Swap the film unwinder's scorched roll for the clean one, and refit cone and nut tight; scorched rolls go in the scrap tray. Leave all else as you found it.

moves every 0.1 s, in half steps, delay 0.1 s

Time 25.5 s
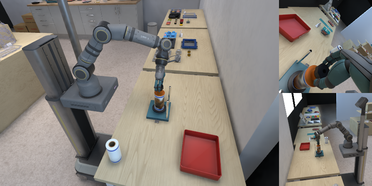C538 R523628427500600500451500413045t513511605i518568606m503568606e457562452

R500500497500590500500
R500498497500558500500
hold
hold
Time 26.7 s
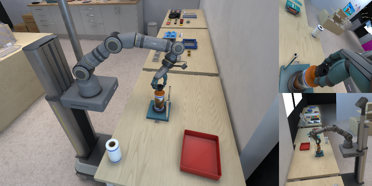C538 R522628426500600500414500449036t513513605i518562606m503562606e467573450

R500498500500384500500t502534488i499478492m501487495
R500498500500374500500i499479493
R499498502500372500500t502533488i499478493m500486496
R499498502500370500500
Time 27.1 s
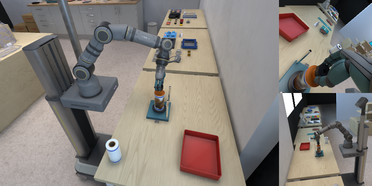C538 R523628426500600500466500406032t514516605i518560605m503561605e456561453

R497498500500370500500
R497498500500370500500
R497498500500372500500
R497498500500382500500
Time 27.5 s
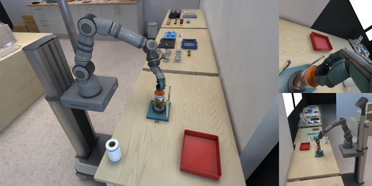C538 R523628427500600500542500409032t515516605i518560605m502561606e439551453

R496498499502394501500t499532488
R496500499502406501500
R497498498500414500500
R497498498501420498500
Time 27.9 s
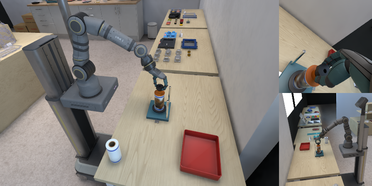C538 R522628427499600500588501452032t514517604i518561606m502562606e429548452

R496500495501422498500t501531489m502485494
R496500495502416501500
R498498496500408500500
R498498496503396500500e530518440
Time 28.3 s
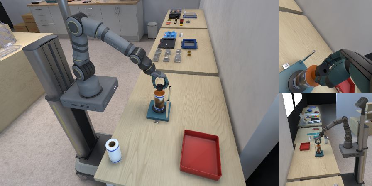C538 R522628427499600499600501500032t513517604i518561606m503562606e428549449

R498498496503386500500
R499498494503376500500
R501498496503372500500
R499498494503370500500
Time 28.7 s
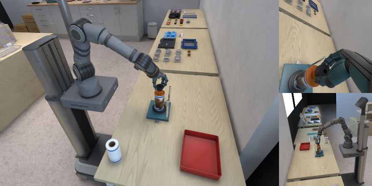C538 R522628427500600499577501563032t513516604i518560606m503562605e435552438

R501498496502370501500
R501498496500370500500
R501498496500370500500
R501498496500378500500
